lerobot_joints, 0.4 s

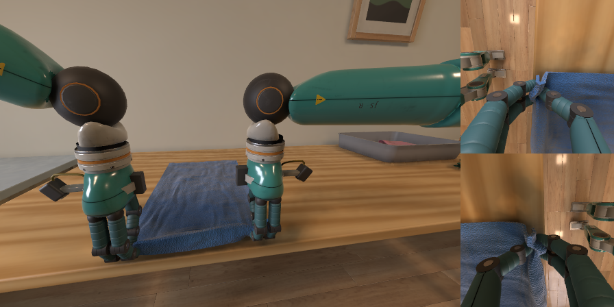R joints 74 45 -66 104 -109 88 72, 443 -106 30, 3 -1 -100, -100 0 -3, 1, tips 0 -13 145, 12 4 146, -12 5 147. L joints 99 51 -100 106 -93 63 76, 437 124 31, 2 0 -100, 100 0 2, 0, tips 0 9 146, 12 -7 148, -12 -7 148. Torso joints 466. Base. Head -9 17. Camera 200 -14 261, 94 -14 -30, -15 -99 0
{"right_j1.pos": 74.1, "right_j2.pos": 44.8, "right_j3.pos": -66.1, "right_j4.pos": 103.7, "right_j5.pos": -108.5, "right_j6.pos": 88.5, "right_j7.pos": 72.3, "right_grip.pos": 1, "right_thumb_x.pos": 0.0, "right_thumb_y.pos": -13.2, "right_thumb_z.pos": 144.7, "right_index_x.pos": 11.5, "right_index_y.pos": 4.5, "right_index_z.pos": 146.3, "right_middle_x.pos": -11.5, "right_middle_y.pos": 5.4, "right_middle_z.pos": 147.0, "left_j1.pos": 99.2, "left_j2.pos": 50.9, "left_j3.pos": -100.4, "left_j4.pos": 106.0, "left_j5.pos": -92.5, "left_j6.pos": 62.8, "left_j7.pos": 75.9, "left_grip.pos": 0, "left_thumb_x.pos": 0.0, "left_thumb_y.pos": 9.5, "left_thumb_z.pos": 145.8, "left_index_x.pos": 11.5, "left_index_y.pos": -6.5, "left_index_z.pos": 147.5, "left_middle_x.pos": -11.5, "left_middle_y.pos": -7.2, "left_middle_z.pos": 147.6, "t1.pos": 466.3, "forward.pos": 0.0, "left.pos": 0.0, "turn_left.pos": 0.0, "pan.pos": -8.5, "tilt.pos": 17.3}

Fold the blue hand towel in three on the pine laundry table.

{"right_j1.pos": 71.9, "right_j2.pos": 47.0, "right_j3.pos": -66.4, "right_j4.pos": 114.4, "right_j5.pos": -109.7, "right_j6.pos": 90.2, "right_j7.pos": 80.1, "right_grip.pos": 0, "right_thumb_x.pos": 0.0, "right_thumb_y.pos": -3.7, "right_thumb_z.pos": 141.0, "right_index_x.pos": 11.5, "right_index_y.pos": -2.7, "right_index_z.pos": 143.3, "right_middle_x.pos": -11.5, "right_middle_y.pos": -3.7, "right_middle_z.pos": 142.7, "left_j1.pos": 100.5, "left_j2.pos": 53.3, "left_j3.pos": -102.3, "left_j4.pos": 116.9, "left_j5.pos": -96.7, "left_j6.pos": 62.2, "left_j7.pos": 85.3, "left_grip.pos": 0, "left_thumb_x.pos": 0.0, "left_thumb_y.pos": -2.5, "left_thumb_z.pos": 140.6, "left_index_x.pos": 11.5, "left_index_y.pos": 3.5, "left_index_z.pos": 142.9, "left_middle_x.pos": -11.5, "left_middle_y.pos": 3.6, "left_middle_z.pos": 142.5, "t1.pos": 465.8, "forward.pos": 0.0, "left.pos": 0.0, "turn_left.pos": 0.0, "pan.pos": -8.4, "tilt.pos": 17.4}
